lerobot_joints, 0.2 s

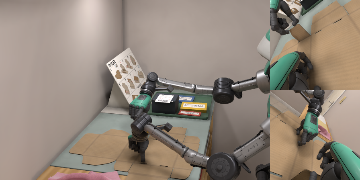R joints 72 19 -34 52 86 -80 -68, 655 -100 70, 6 25 -97, 16 95 25, 18, tips 19 26 104, 16 76 108, 6 43 74, -10 40 66, -21 39 60. L joints 54 12 -26 73 54 -81 -46, 606 58 -2, 2 -1 -100, -34 94 -1, 26, tips 16 -19 106, 16 -76 107, 6 -44 74, -10 -40 66, -22 -39 59. Torso joints 178. Base. Camera 241 1415 736, 26 -91 -31, -96 -27 -1
{"right_j1.pos": 71.5, "right_j2.pos": 19.2, "right_j3.pos": -33.7, "right_j4.pos": 51.7, "right_j5.pos": 86.4, "right_j6.pos": -80.0, "right_j7.pos": -68.0, "right_grip.pos": 19, "right_thumb_x.pos": 18.7, "right_thumb_y.pos": 26.3, "right_thumb_z.pos": 103.6, "right_index_x.pos": 16.2, "right_index_y.pos": 75.8, "right_index_z.pos": 107.7, "right_middle_x.pos": 6.0, "right_middle_y.pos": 43.5, "right_middle_z.pos": 74.5, "right_ring_x.pos": -10.0, "right_ring_y.pos": 40.2, "right_ring_z.pos": 65.9, "right_little_x.pos": -21.4, "right_little_y.pos": 39.0, "right_little_z.pos": 59.7, "left_j1.pos": 54.4, "left_j2.pos": 12.2, "left_j3.pos": -26.4, "left_j4.pos": 73.4, "left_j5.pos": 54.4, "left_j6.pos": -81.2, "left_j7.pos": -46.0, "left_grip.pos": 27, "left_thumb_x.pos": 15.7, "left_thumb_y.pos": -19.0, "left_thumb_z.pos": 106.2, "left_index_x.pos": 16.2, "left_index_y.pos": -76.0, "left_index_z.pos": 107.1, "left_middle_x.pos": 6.2, "left_middle_y.pos": -43.8, "left_middle_z.pos": 74.3, "left_ring_x.pos": -9.7, "left_ring_y.pos": -40.3, "left_ring_z.pos": 66.0, "left_little_x.pos": -21.7, "left_little_y.pos": -39.3, "left_little_z.pos": 59.5, "t1.pos": 177.8, "forward.pos": 0.0, "left.pos": 0.0, "turn_left.pos": 0.0}

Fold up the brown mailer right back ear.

{"right_j1.pos": 73.7, "right_j2.pos": 16.8, "right_j3.pos": -39.3, "right_j4.pos": 48.8, "right_j5.pos": 85.1, "right_j6.pos": -77.8, "right_j7.pos": -66.3, "right_grip.pos": 31, "right_thumb_x.pos": 15.9, "right_thumb_y.pos": 14.0, "right_thumb_z.pos": 107.4, "right_index_x.pos": 16.2, "right_index_y.pos": 76.0, "right_index_z.pos": 107.7, "right_middle_x.pos": 6.0, "right_middle_y.pos": 43.3, "right_middle_z.pos": 74.9, "right_ring_x.pos": -10.0, "right_ring_y.pos": 40.2, "right_ring_z.pos": 65.8, "right_little_x.pos": -21.0, "right_little_y.pos": 38.9, "right_little_z.pos": 60.5, "left_j1.pos": 54.1, "left_j2.pos": 12.0, "left_j3.pos": -27.0, "left_j4.pos": 72.4, "left_j5.pos": 53.9, "left_j6.pos": -80.9, "left_j7.pos": -46.2, "left_grip.pos": 34, "left_thumb_x.pos": 18.4, "left_thumb_y.pos": -16.6, "left_thumb_z.pos": 107.5, "left_index_x.pos": 14.3, "left_index_y.pos": -84.0, "left_index_z.pos": 111.1, "left_middle_x.pos": 6.2, "left_middle_y.pos": -43.9, "left_middle_z.pos": 73.9, "left_ring_x.pos": -9.7, "left_ring_y.pos": -40.3, "left_ring_z.pos": 66.0, "left_little_x.pos": -21.6, "left_little_y.pos": -39.3, "left_little_z.pos": 59.6, "t1.pos": 174.9, "forward.pos": -0.1, "left.pos": 0.1, "turn_left.pos": 0.0}
